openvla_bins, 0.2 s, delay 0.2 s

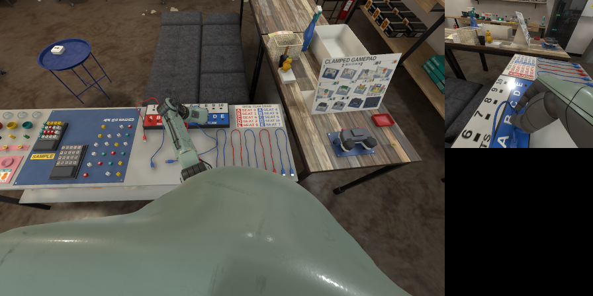R -123 -177 989, -7 -1 100, 99 10 7, 1, tips 22 43 149, 22 71 150, 8 54 75, -13 52 67. Base. Camera 861, 0 -47 -88

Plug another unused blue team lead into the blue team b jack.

126 132 128 148 135 127 1 127 128 127 128 128 128 128 128 128 128 128 128 128 128 128
